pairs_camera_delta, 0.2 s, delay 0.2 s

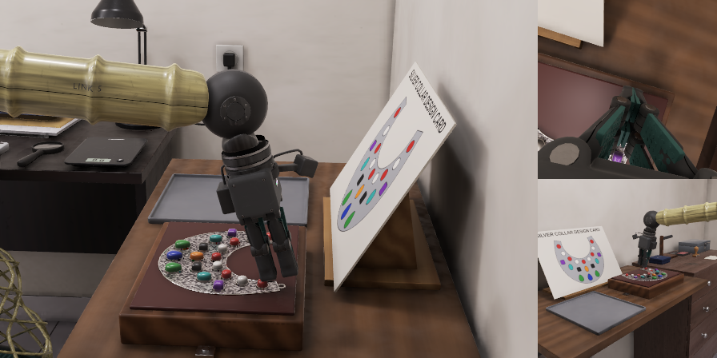R 11 117 982, 24 91 33, -6 35 -93, 0. Base. Camera 1380, 1 -94 -35

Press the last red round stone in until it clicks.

position x=-36 y=-67 z=-8 rotation rx=-0.2 ry=-0.3 rz=+0.9 grip=+44
